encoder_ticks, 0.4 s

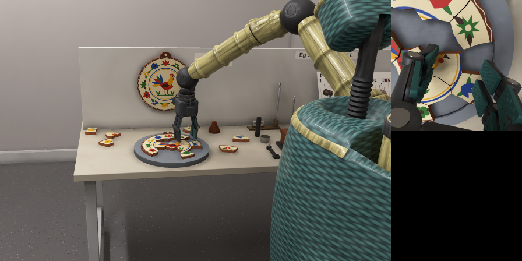R joints 129 6 24 84 -28 -53 42, 850 -74 59, 0 0 -100, -20 -98 0, 58. Torso joints 486. Base. Camera -505 822 711, 76 -53 -36, -56 -83 4
3519,2113,2324,3001,1726,1450,2521,58,486,0,0,2048

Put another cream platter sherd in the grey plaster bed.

3558,2265,2361,3150,1559,1460,2137,53,487,0,0,2048
